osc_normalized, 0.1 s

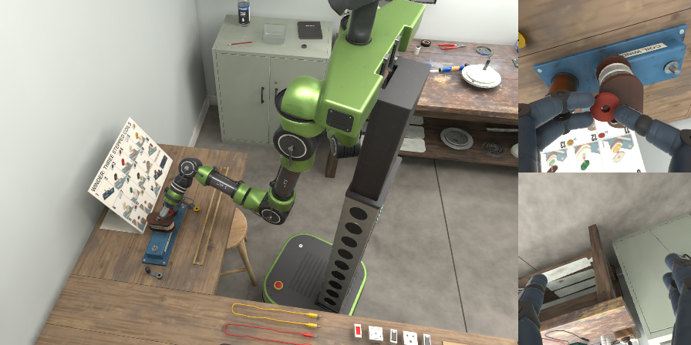R 216 -531 848, 17 -37 -91, 98 12 13, 126, tips 0 -75 146, 12 74 147, -12 74 147. L 546 352 913, 30 14 -94, -4 99 14, 19, tips 0 18 129, 12 -18 131, -12 -18 131. Base. Camera -203 943 2175, 33 -57 -76, -87 -49 -1

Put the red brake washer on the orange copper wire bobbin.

[0.000, 0.000, 0.000, 0.000, 0.000, 0.000, -1.00, 0.000, 0.000, 0.000, 0.000, 0.000, 0.000, 0.000, 0.000, 0.000, 0.053, -0.049, -0.017, -0.024, 0.093, -0.003, 0.93, 0.000, 0.000, 0.000, 0.000, 0.000, 0.000, 0.000, 0.000, 0.000, 0.000, 0.000, 0.000]
